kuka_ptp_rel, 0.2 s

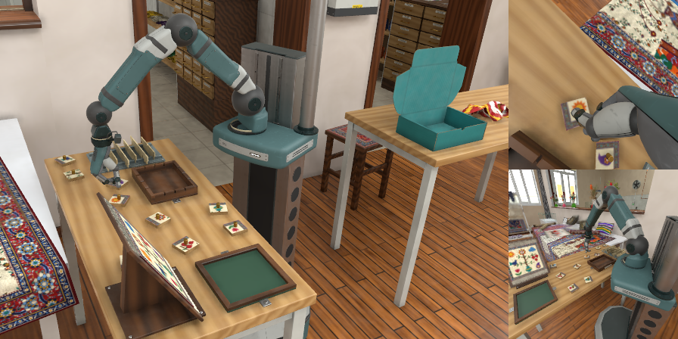R joints 30 37 100 42 -3, 472 -219 67, -54 27 -80, 71 -36 -60, 0, tips 51 52 114, 20 43 117, 5 41 112. Torso joints 630. Base. Camera 1399 936 864, -74 -49 -46, -58 82 5

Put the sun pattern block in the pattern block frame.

PTP_REL {A1 -0.41, A2 1.54, A3 0.06, A4 -1.62, A5 0.26}
